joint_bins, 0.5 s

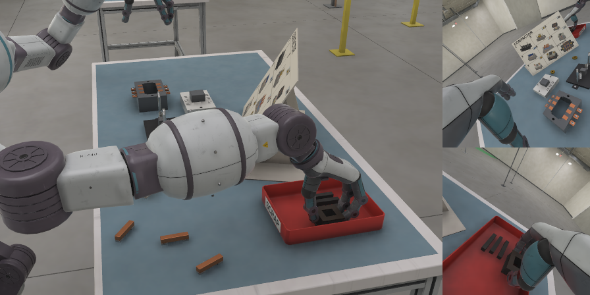R joints 125 22 -85 54 80 -57 12, 1047 -84 38, 0 0 -100, 92 38 1, 42, tips 22 26 153, 30 88 155, 6 88 154. L joints 24 71 63 115 84 -107 8, 465 627 240, 0 0 -100, -100 0 0, 119, tips 21 14 152, 30 -130 154, 6 -130 154. Torso joints 289. Base. Camera 949 -972 676, -13 86 -49, 99 15 0

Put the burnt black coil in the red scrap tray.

132 128 125 128 132 128 128 95 127 113 130 128 138 131 128 133 129 128 128 128 128 128 128 128 255 128 128 128 128 128 128 128 128 128 128 128 128 128
